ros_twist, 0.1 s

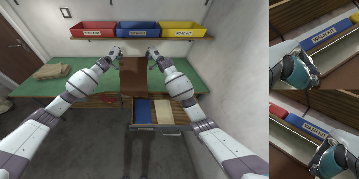R 940 -115 1063, 74 25 -63, 59 20 78, 0, tips 19 49 153, 30 63 155, 7 64 155. L 939 125 1062, 74 -24 -63, -60 19 -78, 0, tips 22 -47 154, 31 -64 155, 7 -60 154. Base. Head 0 49. Camera 182 0 1463, 66 0 -75, 0 -100 0

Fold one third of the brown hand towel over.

right_twist: {linear: {x: 0.093, y: -0.007, z: -0.121}, angular: {x: -0.08, y: 0.14, z: 0.01}}
right_gripper: {position: 0.000}
right_thumb: {thumb_x: 0.000, thumb_y: 0.000, thumb_z: 0.000}
right_index: {index_x: 0.000, index_y: 0.000, index_z: 0.000}
right_middle: {middle_x: 0.000, middle_y: 0.000, middle_z: 0.000}
left_twist: {linear: {x: 0.089, y: -0.006, z: -0.123}, angular: {x: 0.03, y: 0.13, z: 0.00}}
left_gripper: {position: 0.000}
left_thumb: {thumb_x: 0.000, thumb_y: 0.000, thumb_z: 0.000}
left_index: {index_x: 0.000, index_y: 0.000, index_z: 0.000}
left_middle: {middle_x: 0.000, middle_y: 0.000, middle_z: 0.000}
cmd_vel: {linear: {x: 0.000, y: 0.000}, angular: {z: 0.00}}
head: {pan: 0.00, tilt: 0.00}
